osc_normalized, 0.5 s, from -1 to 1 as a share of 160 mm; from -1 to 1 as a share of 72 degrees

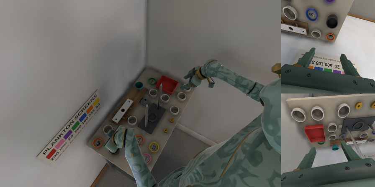R 498 -273 202, 45 29 -85, -55 83 -1, 74. L 445 256 213, 48 22 -85, -40 91 0, 74. Base. Camera 116 291 1051, 46 -30 -83, -57 -82 -1

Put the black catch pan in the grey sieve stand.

[0.002, 0.004, -0.286, 0.000, 0.000, 0.000, -0.35, 0.005, -0.002, -0.284, 0.000, 0.000, 0.000, -0.35, 0.000, 0.000, 0.000]
